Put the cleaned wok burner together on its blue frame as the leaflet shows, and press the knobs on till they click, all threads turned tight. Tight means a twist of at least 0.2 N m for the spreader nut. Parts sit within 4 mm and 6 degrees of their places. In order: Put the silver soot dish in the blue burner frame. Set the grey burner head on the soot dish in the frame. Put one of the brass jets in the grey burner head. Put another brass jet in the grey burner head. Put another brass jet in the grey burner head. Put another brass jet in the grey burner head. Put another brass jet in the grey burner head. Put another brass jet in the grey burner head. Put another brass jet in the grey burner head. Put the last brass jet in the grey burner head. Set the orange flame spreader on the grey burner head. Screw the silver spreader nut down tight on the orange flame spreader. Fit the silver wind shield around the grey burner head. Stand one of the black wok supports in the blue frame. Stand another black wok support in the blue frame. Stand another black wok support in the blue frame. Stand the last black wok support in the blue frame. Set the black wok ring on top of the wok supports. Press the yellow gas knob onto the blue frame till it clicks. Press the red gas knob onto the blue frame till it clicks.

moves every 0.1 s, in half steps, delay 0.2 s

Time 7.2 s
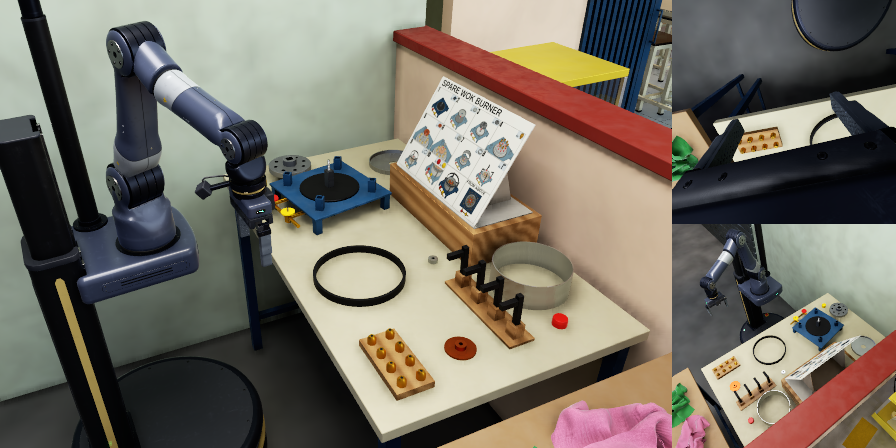C532 R452671501501600500453500588110e394585555

hold
R500494502
R500480502e500482500
R500462500e500464500
R500454500e500456500
R498456500e500458500
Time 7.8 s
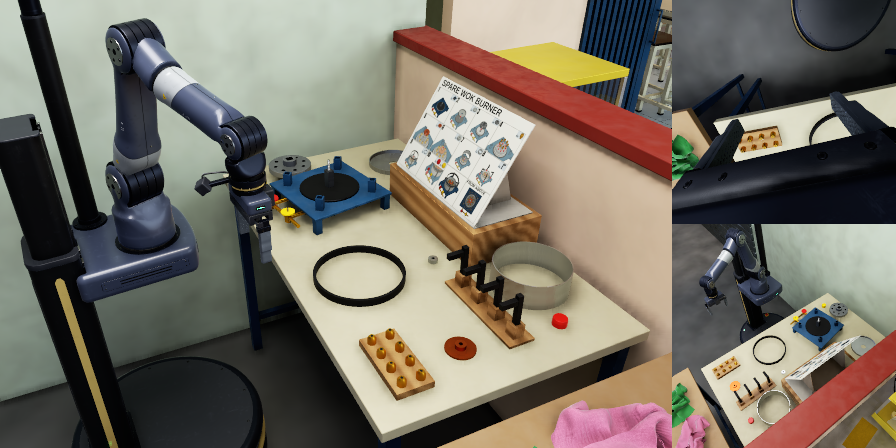C532 R452667502501600500453500588110e394581555

R500460500e500458500
R500476500e502468498
R500492502
hold
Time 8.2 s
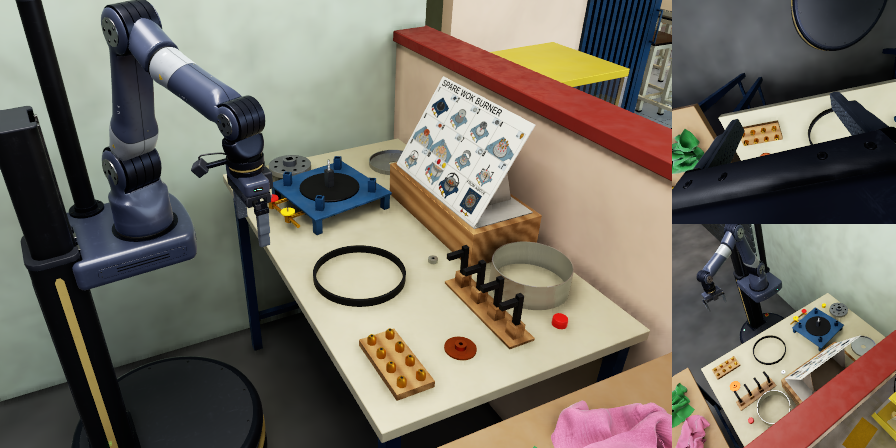C532 R452659501501600500453500589110e394572555

hold
hold
hold
B502499500
B508495500
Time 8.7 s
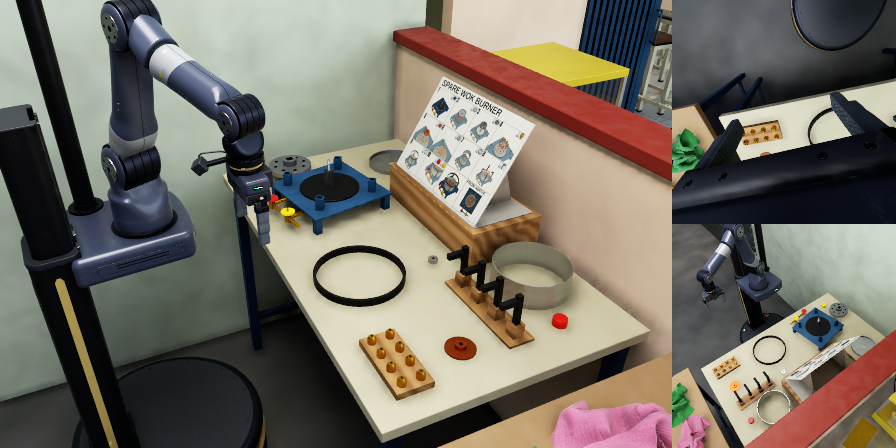C532 R452659502501600500453500589110e394572555

B518490500
B529484500
B538478500
B544474500
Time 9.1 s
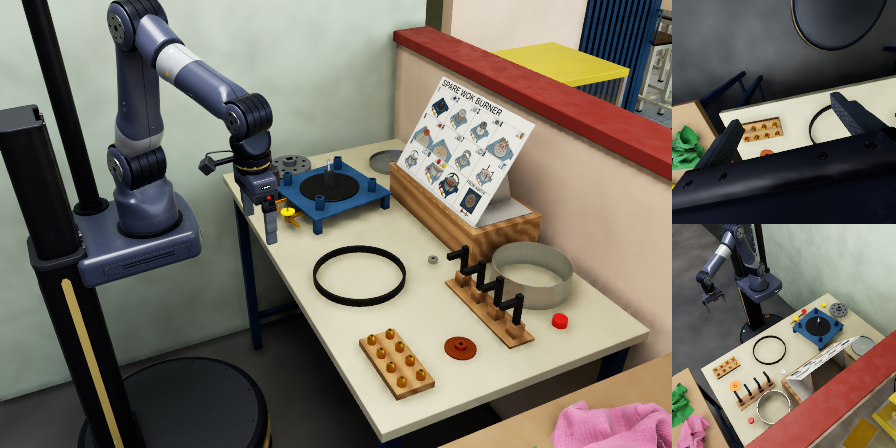C532 R460658501501600500453500589110e402572555

B550471499
B553470499
B556468500
B556468500
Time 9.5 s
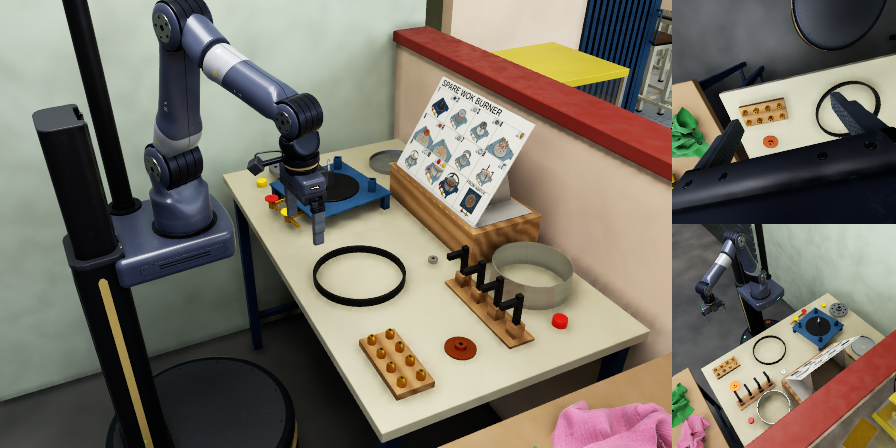C532 R485659500501600500454500589110e427572554

B554469500
B550472500
B545475500
B538478499
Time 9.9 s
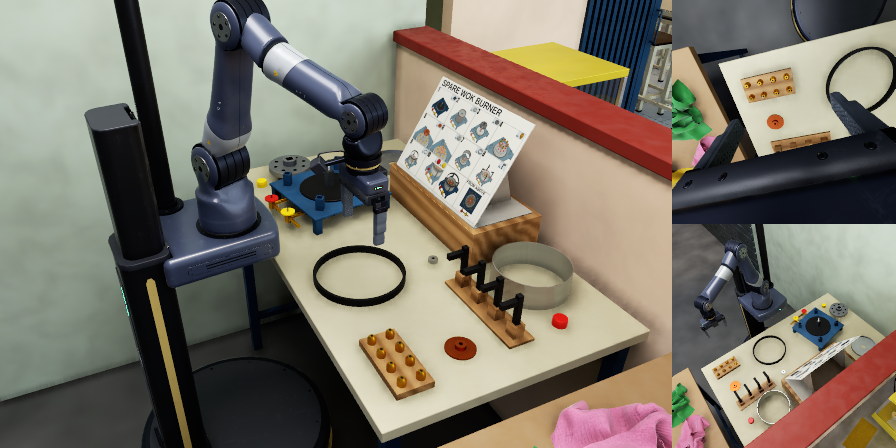C532 R512659499501600500454500589110e454572553

B528483500
B519489500
B509495500
hold
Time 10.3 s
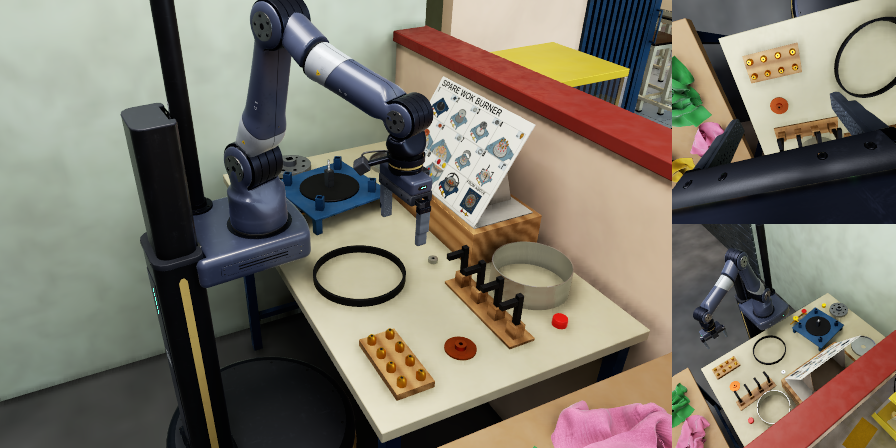C532 R528659498501600500454500589110e469572552

hold
hold
hold
R500498522500494500500
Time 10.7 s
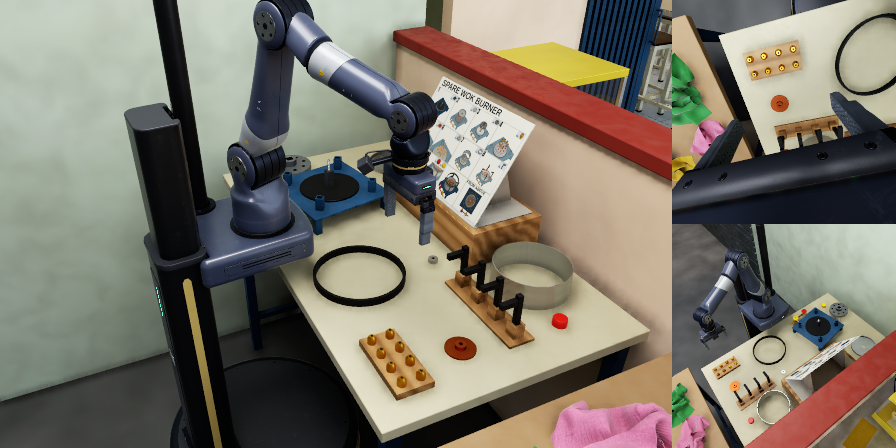C532 R528659498501600500454500589110e470572552

R500498546500488500493
R502504576500482500500
R501516596500476500490
R501524606500474500500
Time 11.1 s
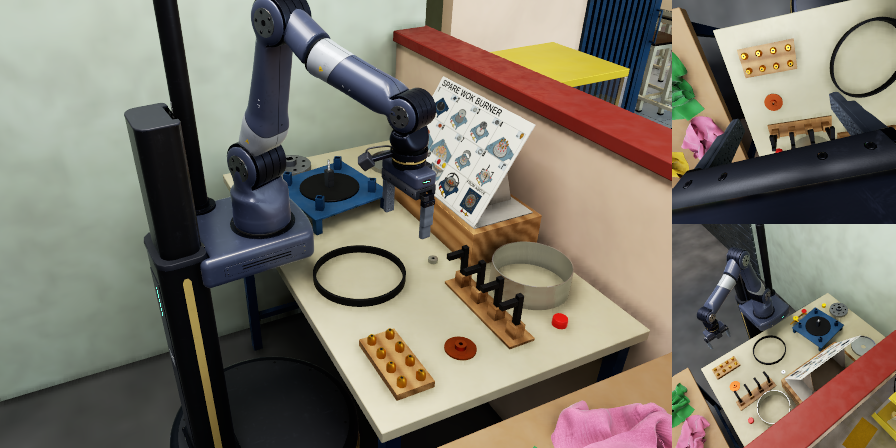C532 R528659508501600500447500585103e467570557

R501528606500474500496
R501528604500474500500
R499530606502474500495
R499530604502474500500
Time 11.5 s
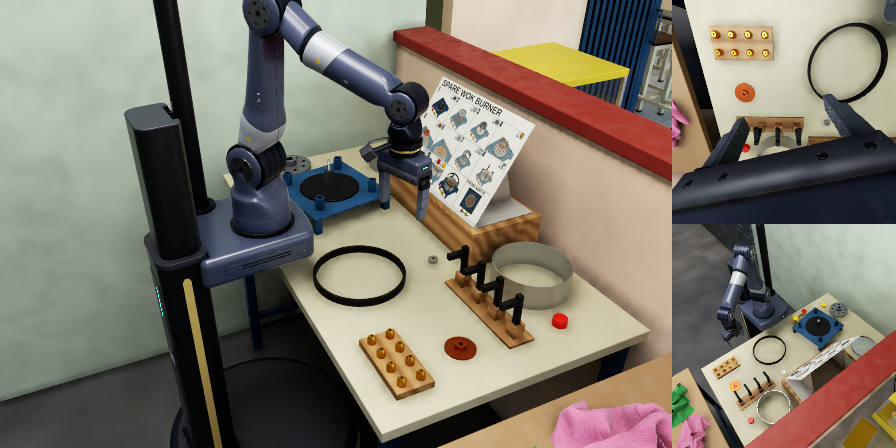C532 R528666534500600500429501571090e462568566

R501530604502474500496
R503528604502474500500
R503528604500474500496
R501530604500474500500
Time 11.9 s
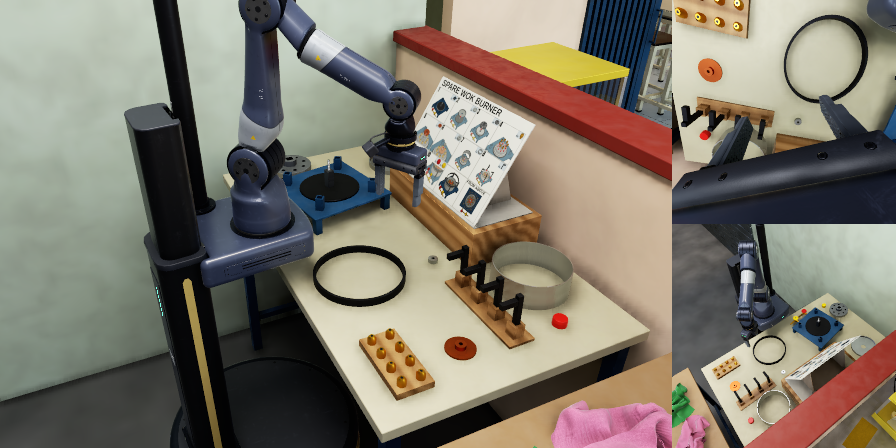C532 R528673556500600500417500555082e460567571

R501532606502474500495
R501530606502474500500
R503530606502474498496
R501530604502474500500
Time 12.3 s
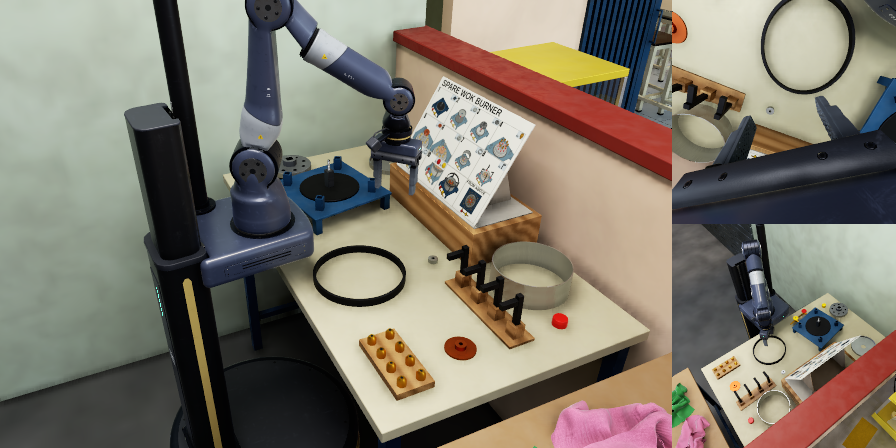C532 R529679576500600499408500540076e463568575

R501530604502474500495
R503532606502472500500
R503532606502474500496
R503530606502474500500
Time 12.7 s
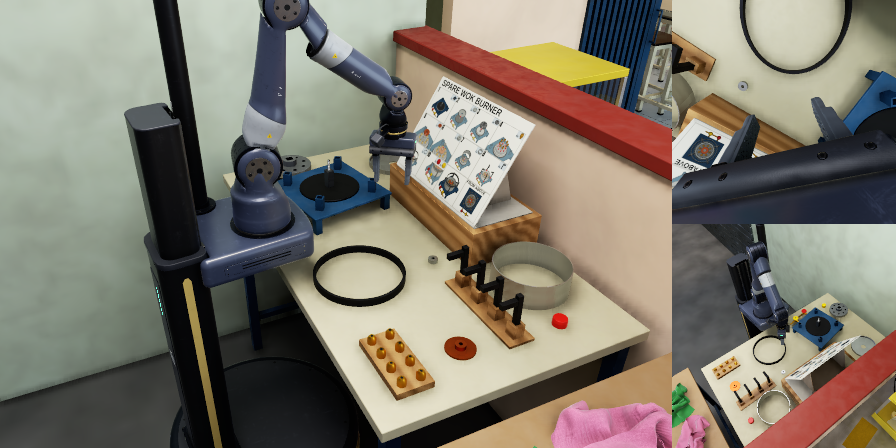C532 R529685599500600500402500521067e470570581

R503530604502474500495
R503530604502474500500
R503530604502474500496
R503530604502474500500
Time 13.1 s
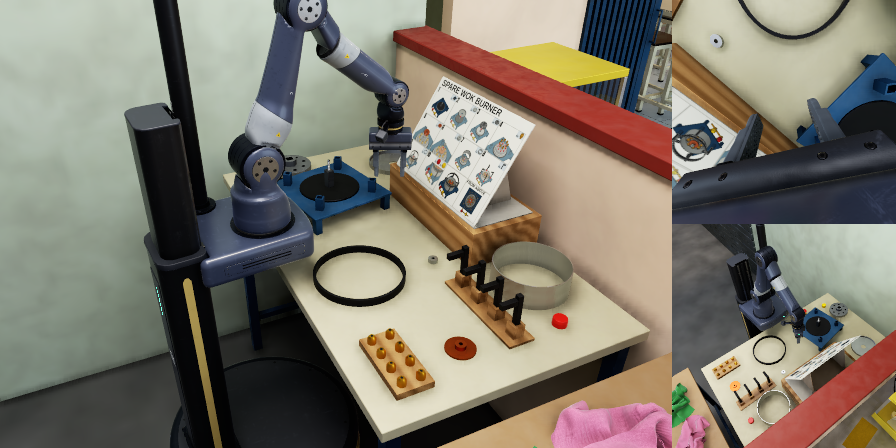C532 R529692622500600500400500501058e478574593

R503530604502474500495
R503532604502474500500
R501532606500474500496
R501530604500474500500
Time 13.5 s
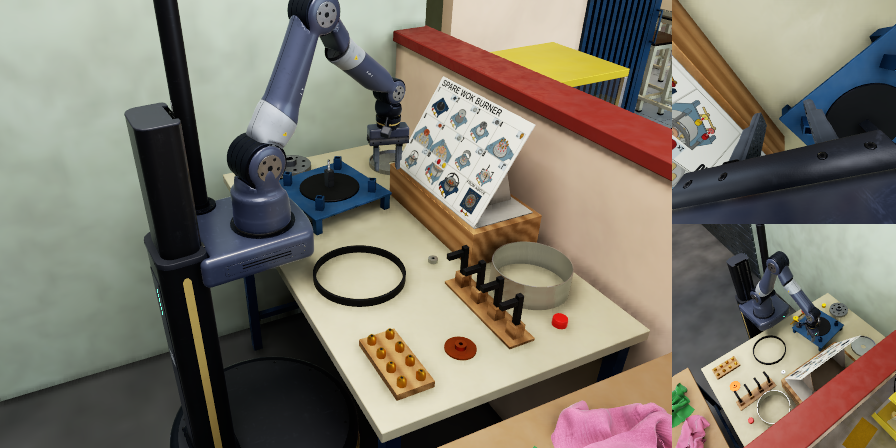C532 R529699645500600500402500481049e484581607

R503530602502474500495
R503530600502474500500
R501530602502474500496
R501530602502474500500
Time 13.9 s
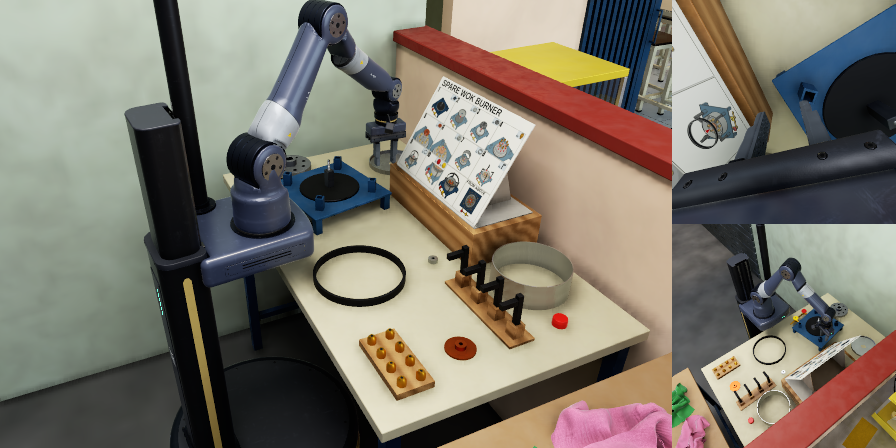C532 R530706671500600499408499460037e488591621

R501530604502474500496
R501530604502474498500
R501532602502474498495
R501536598502476500500
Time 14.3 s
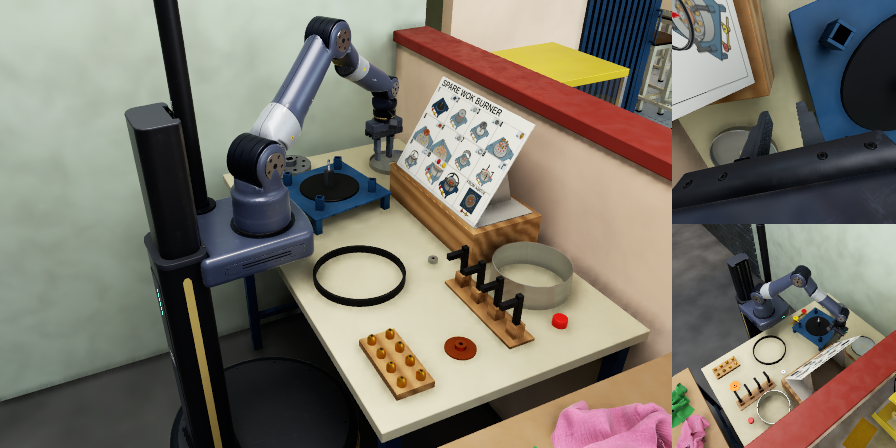C532 R530712691500600499417500445032e490606635

R502540594502476500497
R500546586500478500500
R500550570500482500500
R500546546502488500500
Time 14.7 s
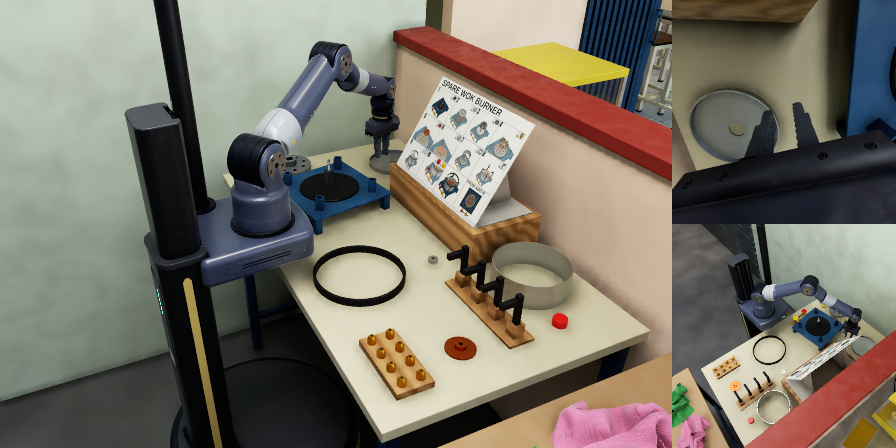C532 R530721712500600499428499431024e491626647

R502536520502494498500
R502518506
R500506500
R500498498502500500500
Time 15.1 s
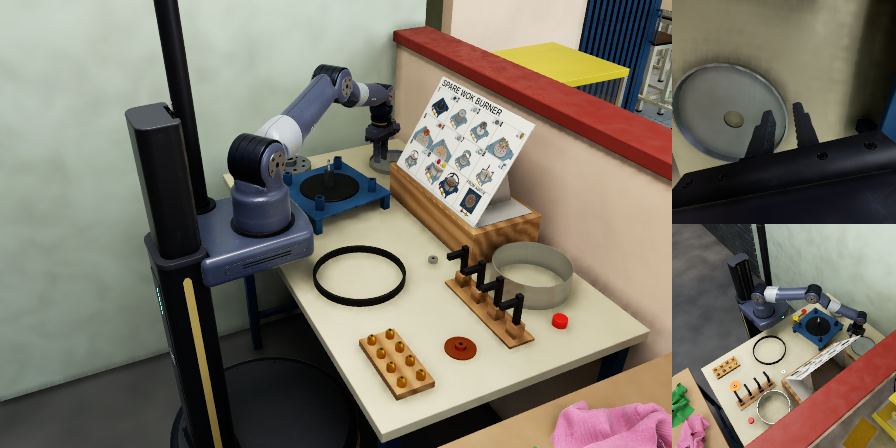C532 R530729719500600499433499426024e491639652

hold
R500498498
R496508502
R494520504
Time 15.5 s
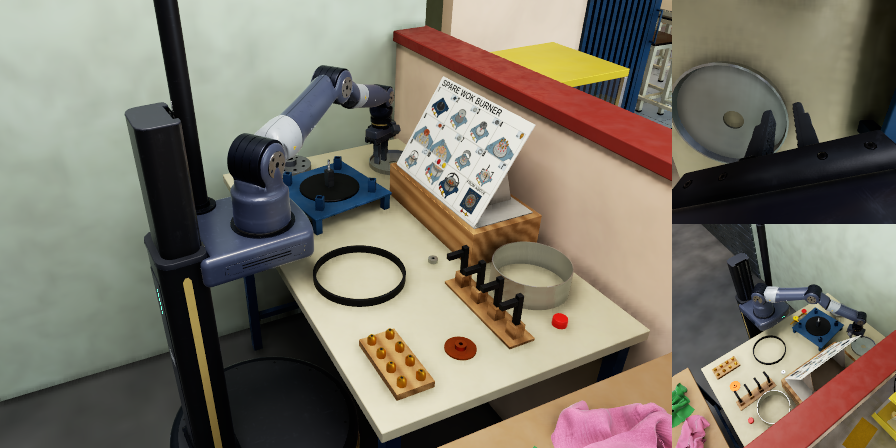C532 R530730719500600500433500426024e491639651

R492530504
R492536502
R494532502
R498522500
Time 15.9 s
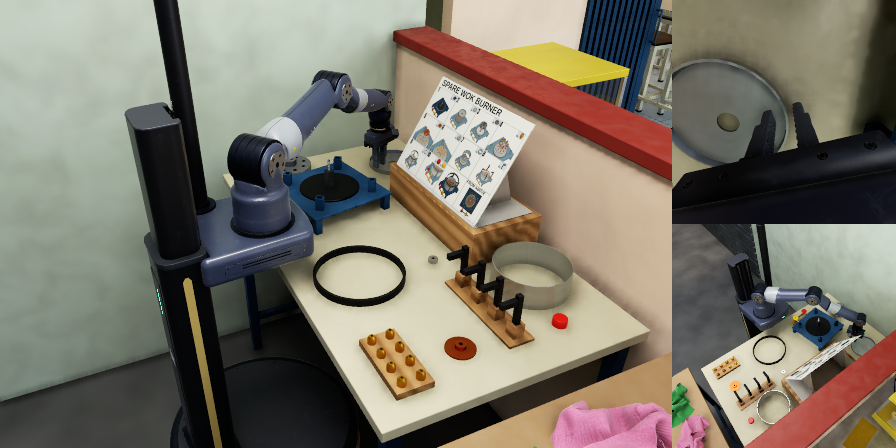C532 R529737720500600500433500426024e491644653

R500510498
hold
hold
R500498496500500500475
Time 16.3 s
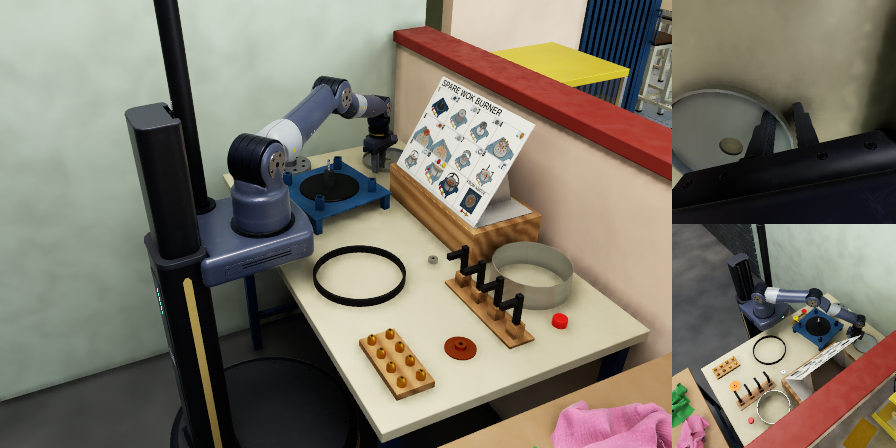C532 R529739721500600500433500426025e491647653

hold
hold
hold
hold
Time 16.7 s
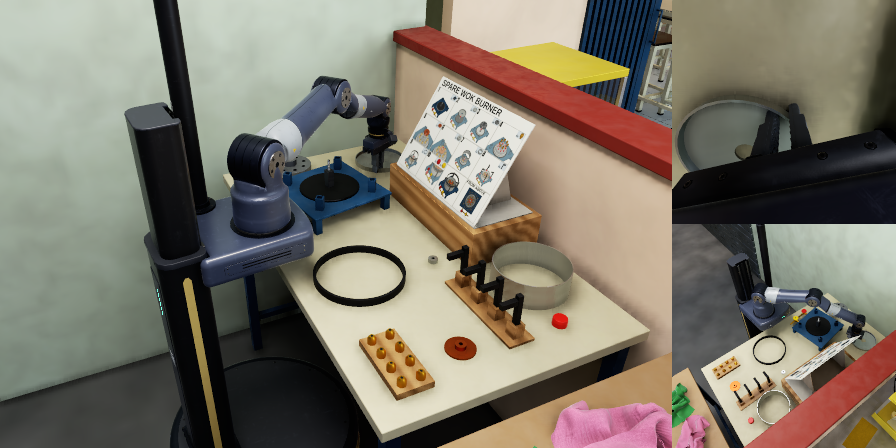C532 R528739721500600500434500425008e491647653

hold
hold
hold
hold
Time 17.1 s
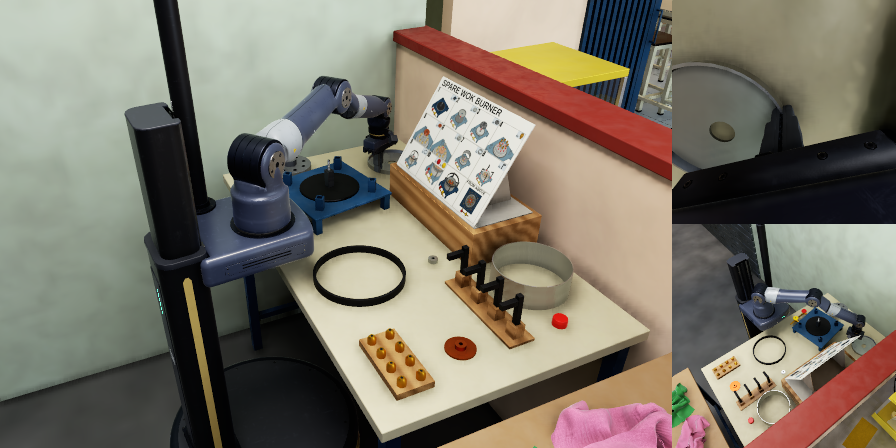C532 R529739721500600500433500426001e491647653

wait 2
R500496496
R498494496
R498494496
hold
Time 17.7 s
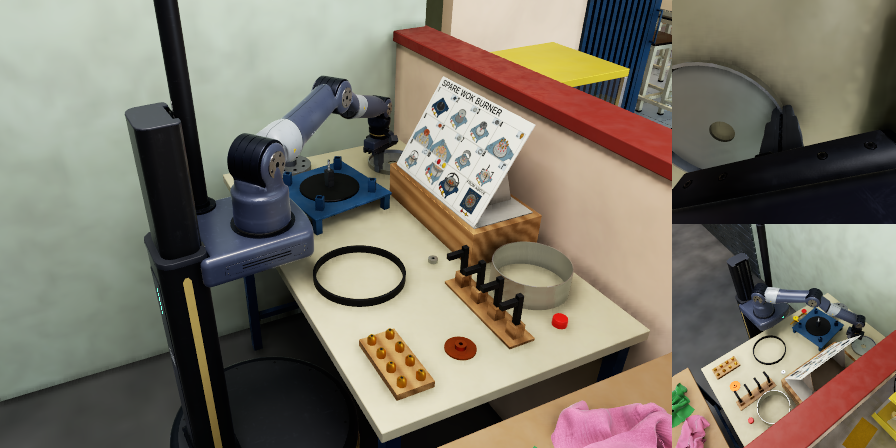C532 R529739720500600500433500426001e491646653

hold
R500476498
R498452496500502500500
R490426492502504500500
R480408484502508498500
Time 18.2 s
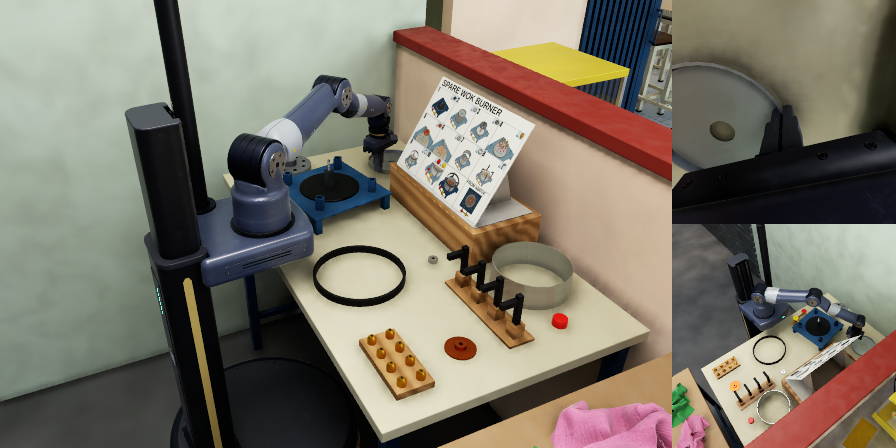C532 R529736720500600500433499426001e491643653

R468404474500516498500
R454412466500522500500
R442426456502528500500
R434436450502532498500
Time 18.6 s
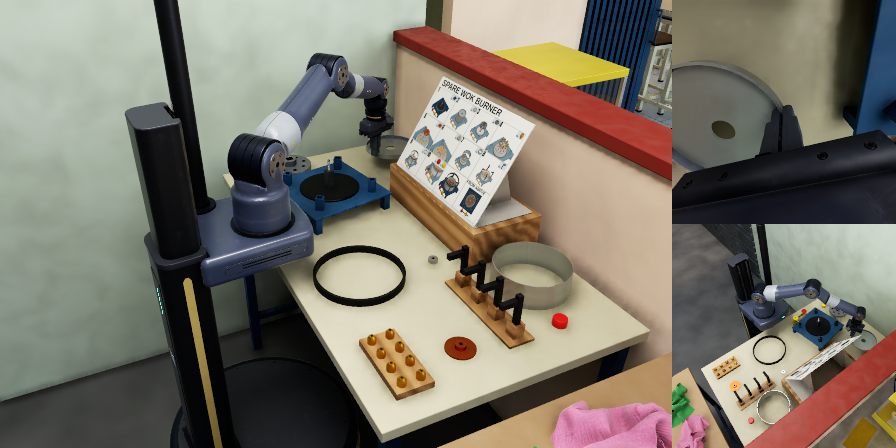C532 R523718716500600499426499433001e486621648

R430450446500532498500
R428460446500534500500
R426464444500534500500
R426466444500534498500
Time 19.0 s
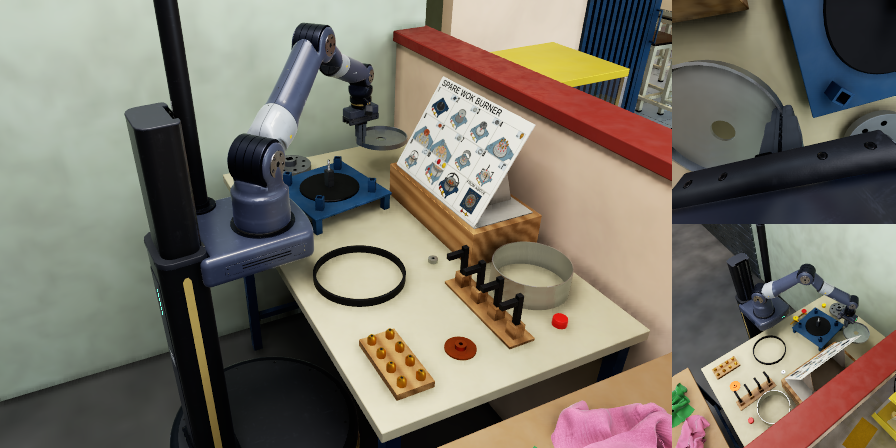C532 R507705704500600500411500455001e477602640

R428466444500534498500
R428466444500534500500
R428466444500534500500
R428470446500532500500
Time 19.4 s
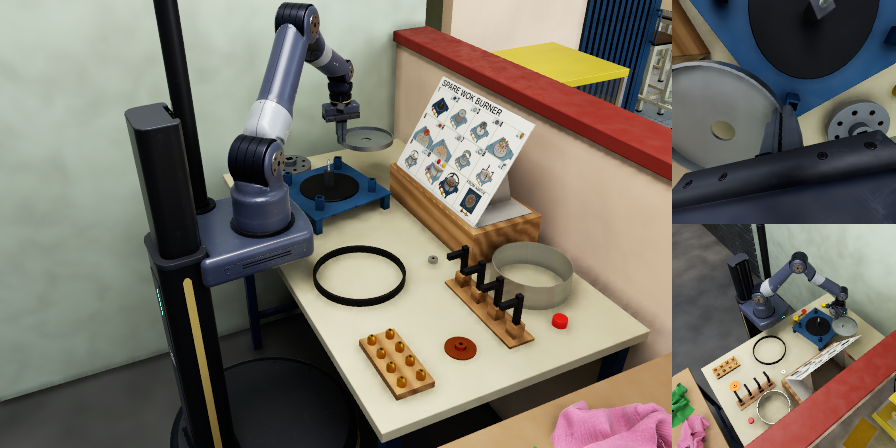C532 R493700693500600499403500477001e468588630

R428472446500532498500
R428478446500534498500
R434490448500532500500
R442502454500526500500
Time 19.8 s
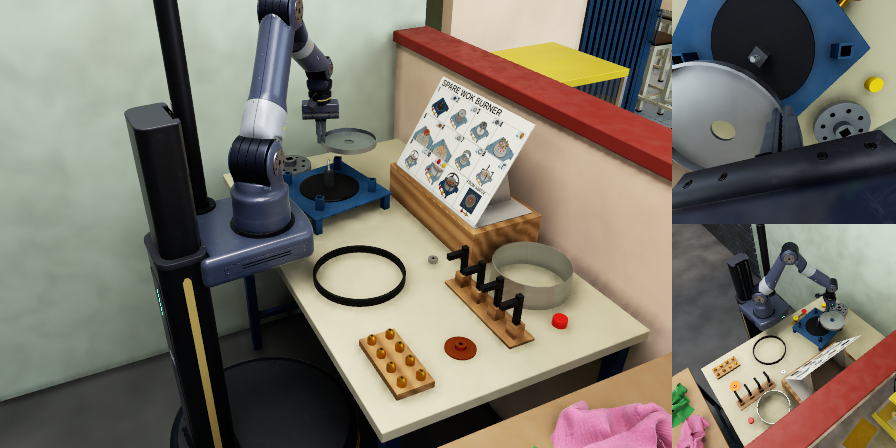C532 R475693680500600499400500507001e459579620

R462514470500518498500
R480520484500510498500
R494514492
hold
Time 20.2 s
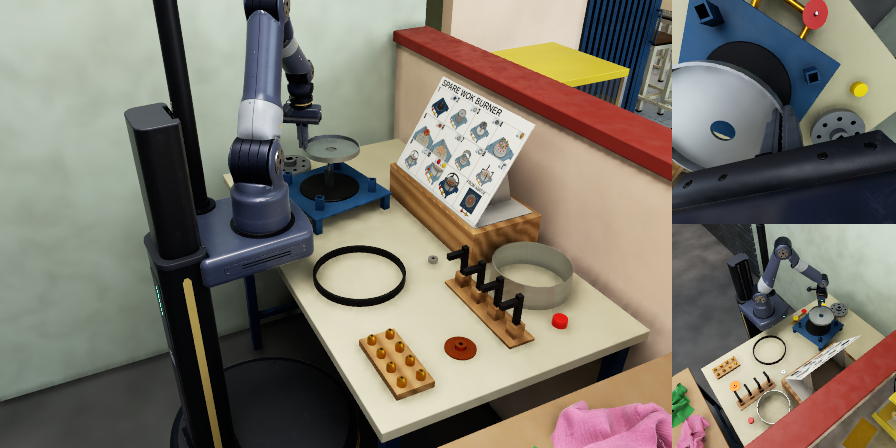C532 R466696673499600499402500522001e455577617

hold
R500498498
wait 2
R502498498
R502500498
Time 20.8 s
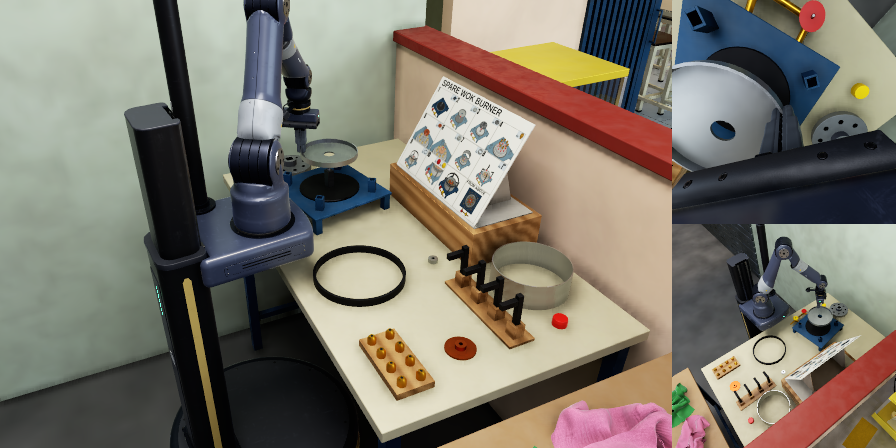C532 R466697673499600499402499522001e455577617

hold
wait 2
R498508492500500494500
R496522488500500492500
R496536490
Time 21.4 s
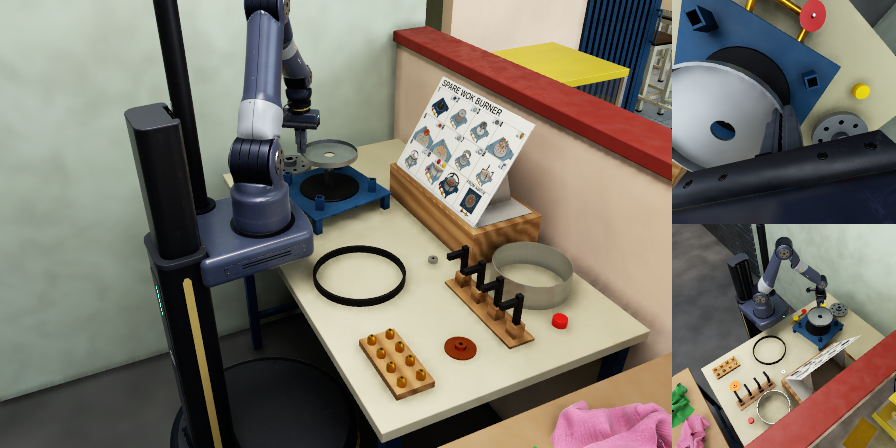C532 R466699672500600499402500521001e455578618

R500540496
R502536498
R502528498
R500520498
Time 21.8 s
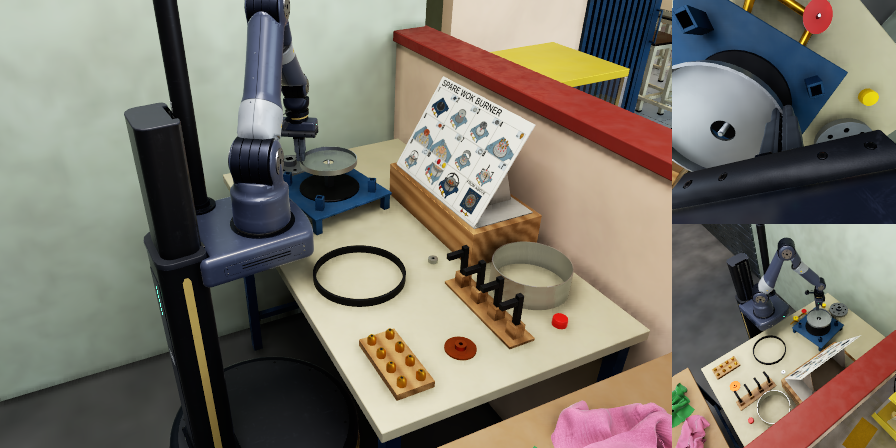C532 R466706672502600499402502521001e455581623

R500518496
R500524498
R500536498
R500544498
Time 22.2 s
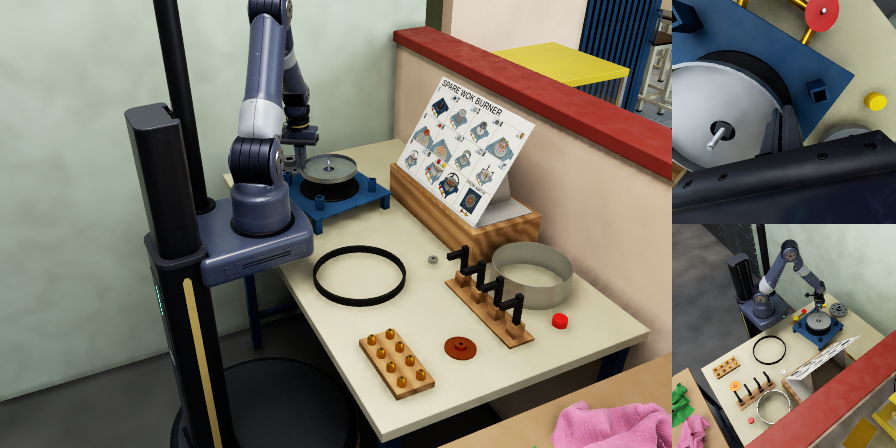C532 R466712671502600499402502522001e456584627

R500546498
R500536498
R502522498
hold
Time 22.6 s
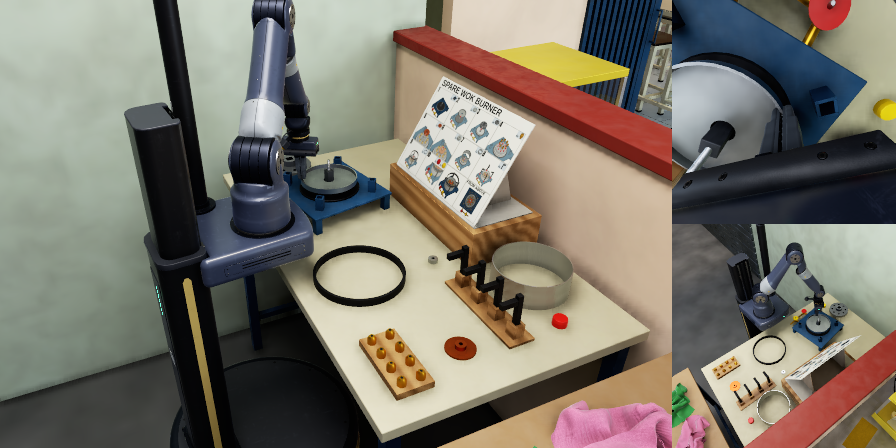C532 R465722672502600499402502522001e457589634

hold
R500498498
hold
R500500498500500500514
hold
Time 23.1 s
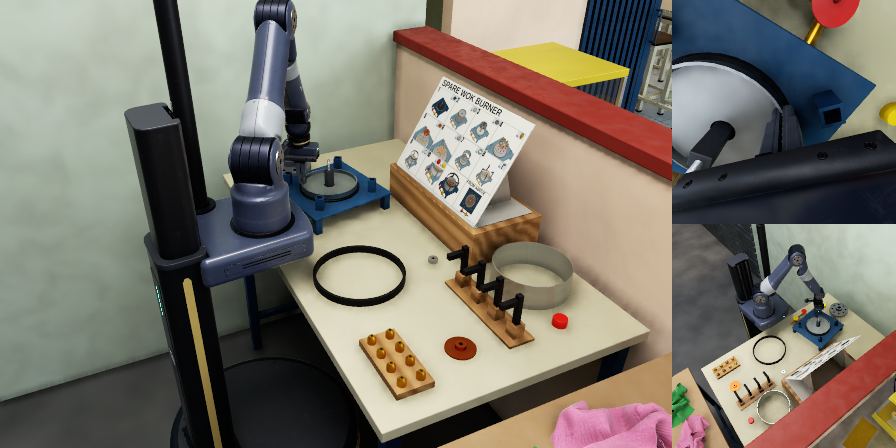C532 R466724672502600499402502522001e458590635

hold
hold
hold
hold
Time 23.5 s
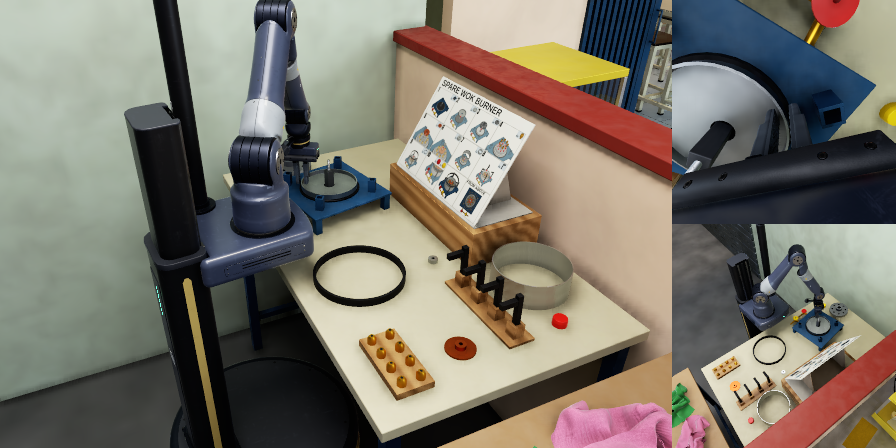C532 R466724672502600499402502522015e458590635

R500478498
R500456500502500500505
R496436516
R492428538500504500511
R484450570498508500500
